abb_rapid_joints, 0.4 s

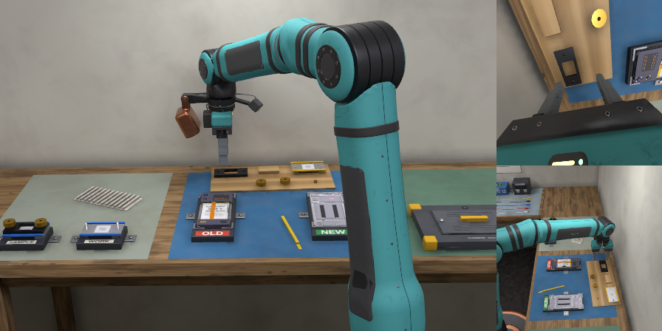R joints 1 8 100 0 72 -64, 728 -7 66, -1 0 -100, -89 45 1, 62. Camera -651 640 696, 81 -42 -40, -47 -88 -2
MoveAbsJ [0.7,8.3,99.9,0.2,72.0,-63.7], vmax, fine, tool0;
g_MoveTo 62.2;

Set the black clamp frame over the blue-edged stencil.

MoveAbsJ [2.5,9.6,100.2,-0.2,70.2,-65.5], vmax, fine, tool0;
